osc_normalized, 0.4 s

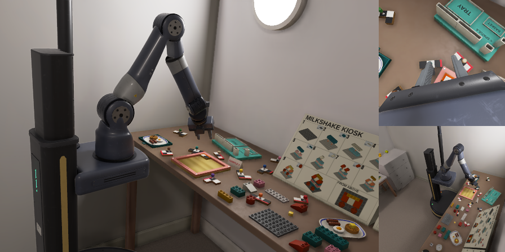R 524 -2 93, 56 25 -79, 61 -77 19, 46. Base. Camera -535 -1084 609, 63 71 -30, 76 -64 8

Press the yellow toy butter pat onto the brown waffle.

[0.140, -0.687, 0.026, -0.064, -0.042, -0.644, 0.17, 0.000, 0.000, 0.000]
